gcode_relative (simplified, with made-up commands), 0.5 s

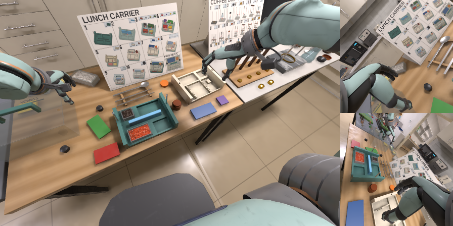R 453 -277 213, 0 0 -100, 67 74 0, 56, tips 12 5 105, 18 73 106, 3 73 105. L 534 205 150, 4 0 -100, -100 -1 -4, 63, tips 13 -2 104, 18 -77 106, 3 -77 105. Base. Camera 181 -19 508, 47 -20 -86, -28 -96 7

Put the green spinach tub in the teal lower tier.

T1 G91 G1 X-0.5 Y0.1 Z0.3 A-0.1 B0.0 C0.0 S55.4
T2 G91 G1 X-0.2 Y0.4 Z0.0 A0.0 B0.0 C0.0 S63.0
M100 (base) 37.6 51.0 -5.8
